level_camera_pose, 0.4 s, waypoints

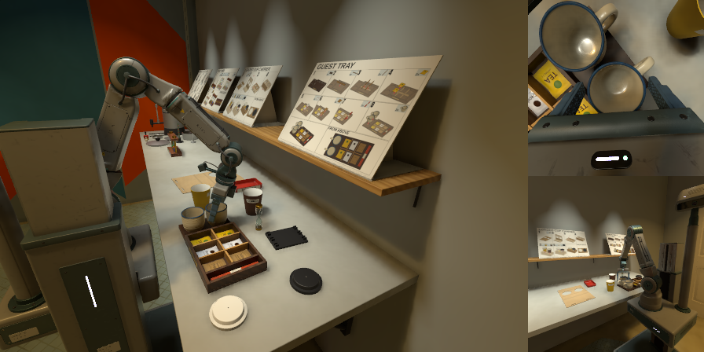R -164 450 785, -29 96 3, 9 0 100, 98. Base. Camera 1264, 1 37 93, 100 -2 0
R459613446471596503509500600098 B500500500

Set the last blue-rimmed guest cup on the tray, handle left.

R460608446471596503509500600098
